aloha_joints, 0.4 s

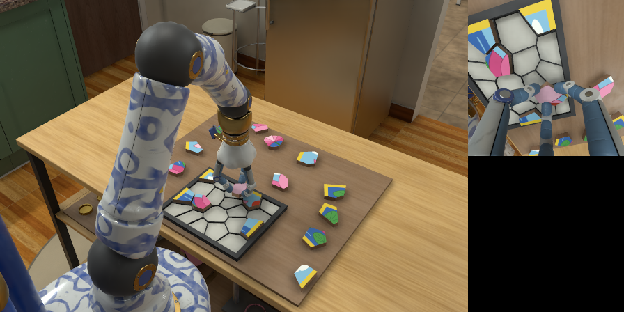R joints 2 22 13 118 -9 40 63, 449 52 63, 3 0 -100, 71 -71 2, 29, tips 0 -19 147, 20 12 146, -21 13 147. Torso joints 506. Base. Camera -217 -460 828, 62 48 -62, 61 -80 -2
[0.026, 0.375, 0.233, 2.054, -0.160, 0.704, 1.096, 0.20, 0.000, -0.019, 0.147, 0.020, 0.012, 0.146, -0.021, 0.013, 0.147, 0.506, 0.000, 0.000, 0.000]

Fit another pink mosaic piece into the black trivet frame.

[-0.054, 0.347, 0.187, 2.122, -0.141, 0.664, 1.362, 0.10, 0.000, -0.010, 0.143, 0.011, 0.007, 0.142, -0.009, 0.004, 0.141, 0.506, 0.000, 0.000, 0.000]
